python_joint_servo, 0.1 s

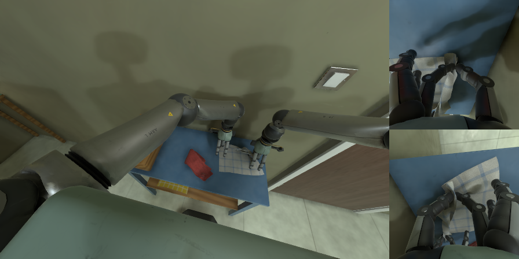R joints 91 34 -124 87 -56 2 -36, 550 -242 41, 0 1 -100, -100 1 0, 0, tips 0 -10 146, 23 77 145, 0 6 148, -23 78 145. L joints 82 -15 -127 41 -60 20 -26, 598 -50 27, 0 0 -100, 100 0 0, 0, tips 0 13 144, 23 -78 145, 0 -4 146, -23 -78 145. Torso joints 788. Base. Camera 130 15 728, 60 14 -79, 23 -97 0
right.servo_j([1.583, 0.587, -2.165, 1.517, -0.976, 0.037, -0.623])
right.gripper.move(0.000)
right.move_thumb(0.000, -0.010, 0.146)
right.move_index(0.023, 0.077, 0.145)
right.move_middle(0.000, 0.006, 0.148)
right.move_ring(-0.023, 0.078, 0.145)
left.servo_j([1.433, -0.258, -2.216, 0.719, -1.042, 0.345, -0.451])
left.gripper.move(0.000)
left.move_thumb(0.000, 0.013, 0.144)
left.move_index(0.023, -0.078, 0.145)
left.move_middle(0.000, -0.004, 0.146)
left.move_ring(-0.023, -0.078, 0.145)
torso.move(0.788)
base.move(0.000, 0.000, 0.000)

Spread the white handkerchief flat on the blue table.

right.servo_j([1.583, 0.581, -2.164, 1.506, -0.978, 0.043, -0.626])
right.move_thumb(0.000, 0.006, 0.136)
right.move_index(0.023, 0.083, 0.143)
right.move_middle(0.000, -0.022, 0.130)
right.move_ring(-0.023, 0.085, 0.142)
left.move_thumb(0.000, -0.011, 0.131)
left.move_middle(0.000, 0.030, 0.121)
